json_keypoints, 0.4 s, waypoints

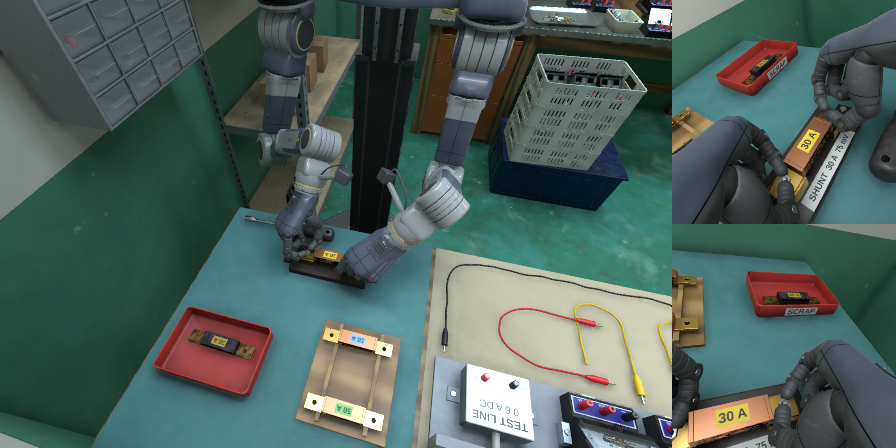R 462 -61 36, 22 30 -93, 80 -60 -1, 0, tips 18 36 106, 19 57 108, 7 44 64, -10 42 57, -21 41 52. L 462 37 36, -22 -30 -93, -80 60 -1, 0, tips 18 -35 106, 18 -56 108, 7 -44 64, -10 -41 57, -22 -41 51. Base. Camera 847 106 633, -62 -17 -77, -25 97 0
{"right": {"points": [435.7, -97.7, 147.0, 453.8, -55.2, 35.9, 469.9, -67.1, 35.7], "thumb": [17.6, 35.6, 105.8], "index": [18.5, 56.6, 107.5], "middle": [6.6, 44.3, 63.6], "ring": [-10.1, 41.8, 56.6], "little": [-21.5, 40.8, 51.5]}, "left": {"points": [488.0, 72.9, 147.7, 453.6, 42.5, 36.4, 469.6, 30.5, 36.5], "thumb": [17.6, -35.2, 106.4], "index": [18.5, -55.9, 108.3], "middle": [6.8, -43.6, 63.5], "ring": [-9.6, -41.5, 56.7], "little": [-21.5, -40.7, 51.5]}, "base": [0.0, 0.0, 0.000]}

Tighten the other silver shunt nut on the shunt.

{"right": {"points": [445.2, -103.1, 147.3, 451.9, -57.1, 36.1, 471.9, -65.6, 35.9], "thumb": [17.8, 33.3, 106.4], "index": [18.5, 58.8, 107.6], "middle": [6.6, 43.5, 64.4], "ring": [-10.3, 41.9, 56.5], "little": [-21.5, 40.8, 52.4]}, "left": {"points": [479.5, 77.6, 146.6, 452.2, 41.0, 35.1, 471.8, 32.5, 35.1], "thumb": [17.9, -33.3, 107.0], "index": [18.5, -58.0, 108.5], "middle": [6.8, -43.5, 63.7], "ring": [-9.8, -41.4, 56.8], "little": [-21.1, -40.7, 51.5]}, "base": [-0.3, 0.0, 0.000]}
